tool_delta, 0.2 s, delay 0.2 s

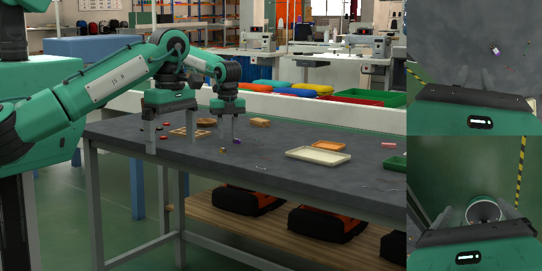R -72 284 1085, 0 100 0, -67 0 -74, 110. L 75 413 1675, 0 100 -1, 98 1 19, 33. Camera 458, 0 24 97, 100 1 0

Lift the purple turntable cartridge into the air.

R500500500500500500500 L511511498500501513500
